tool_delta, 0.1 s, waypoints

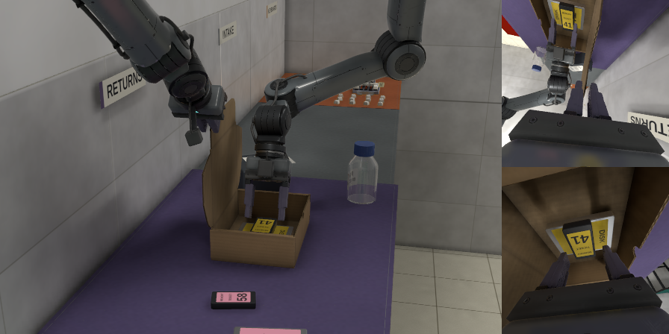R 29 575 1313, -9 91 -42, 98 0 -21, 63. L -82 346 1231, 16 65 75, -98 -1 21, 14. Base. Camera 640, 0 33 94, 100 0 0

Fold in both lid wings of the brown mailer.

R494504459500500500503 L500500531500500500500 B500500500
